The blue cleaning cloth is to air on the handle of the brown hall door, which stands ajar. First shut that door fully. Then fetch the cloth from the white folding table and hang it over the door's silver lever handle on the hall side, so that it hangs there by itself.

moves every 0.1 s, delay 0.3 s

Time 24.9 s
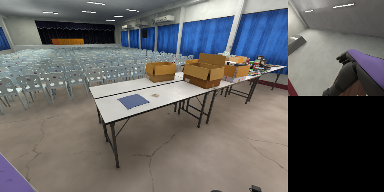C525 R640624283587541472539409488093t515490622i521604619m504605623r488605619l472602598e510643275 E618525

B458528516
B455531517
B453533518
B450536519
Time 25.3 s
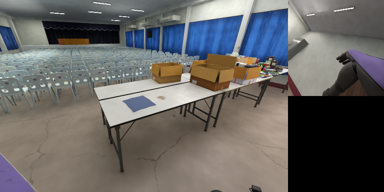C525 R640623283587541472539409488093t515490622i521604619m504605623r488605619l472602598e510643275 E618525

B448538521
B445541521
B444544522
B443546523
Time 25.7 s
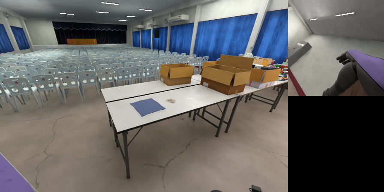C525 R640624283587541472539409488093t515490622i521604619m504605623r488605619l472602598e510643275 E618525

B442548524
B441550524
B441552524
B441554524
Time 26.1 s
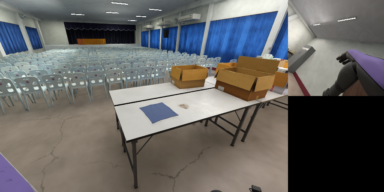C525 R640624283587541472539409488093t515490622i521604619m504605623r488605619l472602598e508643279 E618525

B442556525
B443557525
B444557525
B445558524
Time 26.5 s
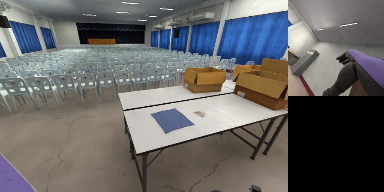C525 R640624283587541472539409487093t515490622i521604619m504605623r488605619l472602598e508643279 E618525

B446558524
B448558524
B450558524
B453558524
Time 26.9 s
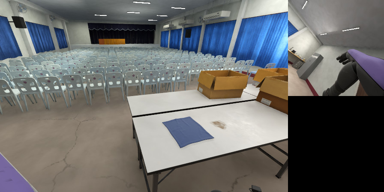C525 R640624283587541472539409487093t515490622i521604619m504605623r488605619l472602598e509643279 E618525

B455557523
B457555522
B460553520
B463552520
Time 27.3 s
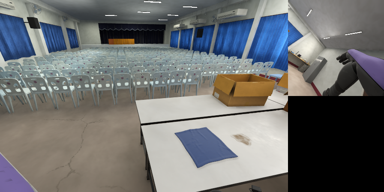C525 R640624283587541472539409487093t515490622i521604619m504605623r488605619l472602598e510643275 E618525

B466549519
B468547518
B471544516
B474541515
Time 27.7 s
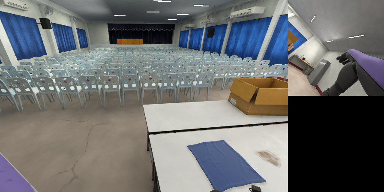C525 R640624283587541472539409487093t515490622i521604619m504605623r488605619l472602598e510643275 E618525

B477537514
B479533513
B482530511
B485526510
